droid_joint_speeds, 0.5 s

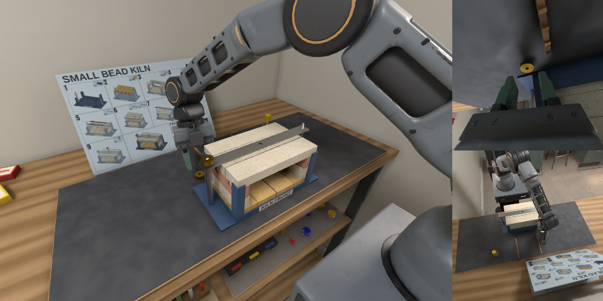R joints -20 48 77 9 71 26, 528 197 68, -28 5 -96, -17 -98 0, 40. Torso joints 518. Base. Camera 109 361 410, 70 -43 -57, -53 -85 -1

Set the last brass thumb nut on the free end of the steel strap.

[0.00, 0.11, 0.01, 0.01, -0.12, -0.02, 0.57, 0.000, 0.000, 0.000, 0.000]
